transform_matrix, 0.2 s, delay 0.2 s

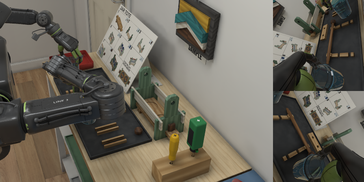R 351 68 118, 8 -15 -99, 86 50 0, 62, tips 15 11 124, 23 90 128, 6 85 126, -10 42 56, -22 42 51. L 348 401 118, 13 12 -98, -70 71 0, 59, tips 15 -9 124, 24 -82 125, 6 -83 125, -10 -42 56, -22 -42 51. Base. Camera 167 -993 916, 28 77 -57, 94 -33 2
right matrix: -0.495 0.865 0.082 0.351 0.852 0.502 -0.149 0.068 -0.170 -0.004 -0.985 0.118; gripper: 0.062; thumb: 0.015 0.011 0.124; index: 0.023 0.090 0.128; middle: 0.006 0.085 0.126; ring: -0.010 0.042 0.056; little: -0.022 0.042 0.051
left matrix: -0.699 -0.704 0.128 0.348 -0.693 0.711 0.122 0.401 -0.176 -0.003 -0.984 0.118; gripper: 0.059; thumb: 0.015 -0.009 0.124; index: 0.024 -0.082 0.125; middle: 0.006 -0.083 0.125; ring: -0.010 -0.042 0.056; little: -0.022 -0.042 0.051
base: 0.000 0.000 0.000

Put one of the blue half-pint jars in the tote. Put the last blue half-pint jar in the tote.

right matrix: -0.496 0.865 0.081 0.351 0.852 0.502 -0.150 0.068 -0.170 -0.005 -0.985 0.128; gripper: 0.047; thumb: 0.017 0.028 0.123; index: 0.023 0.091 0.128; middle: 0.006 0.070 0.123
left matrix: -0.699 -0.703 0.127 0.347 -0.693 0.711 0.122 0.400 -0.176 -0.003 -0.984 0.128; gripper: 0.044; thumb: 0.016 -0.030 0.122; index: 0.023 -0.071 0.124; middle: 0.006 -0.071 0.123; ring: -0.011 -0.043 0.056; little: -0.022 -0.041 0.051
